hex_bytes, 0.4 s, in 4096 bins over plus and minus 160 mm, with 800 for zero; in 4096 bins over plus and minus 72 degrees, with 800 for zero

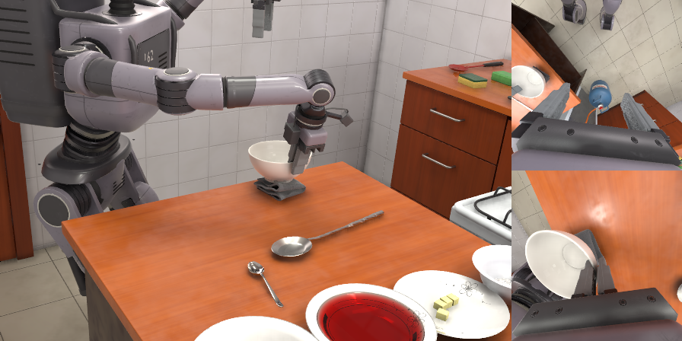R 120 559 1306, -14 96 24, 45 28 -85, 11. L 35 328 1679, 0 100 0, 22 0 97, 94. Camera 650, 2 40 92, 100 -5 0

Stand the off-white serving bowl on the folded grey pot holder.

80583189C7F47FF80093D800800800800800800000
